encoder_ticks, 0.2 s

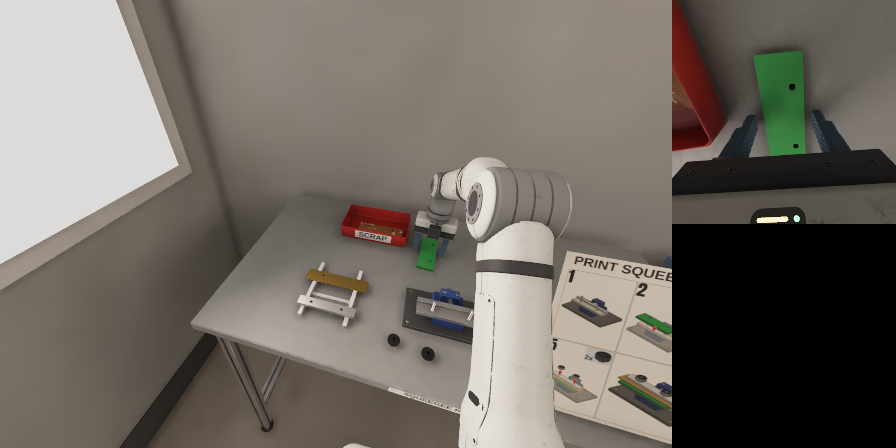R joints -3 40 80 0 60 12, 682 31 19, -1 0 -100, -16 -99 0, 66. Torso joints 395. Camera 8 170 590, 78 18 -60, 23 -97 0
2016,2503,2963,2052,2729,2184,66,395

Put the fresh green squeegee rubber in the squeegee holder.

2017,2502,2965,2052,2728,2184,40,395
